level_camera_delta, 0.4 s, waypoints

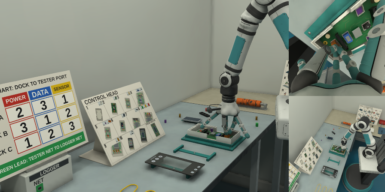R 376 562 1477, 0 100 1, 59 -1 81, 0, tips 0 -8 148, 112 -36 130, 4 4 149, -7 5 149, -110 -35 132. Base. Camera 616, -1 25 97, 100 3 0

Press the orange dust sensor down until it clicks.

R500492500500499500505t500494498i499500501m503507500r498507498l498499498 B500500500
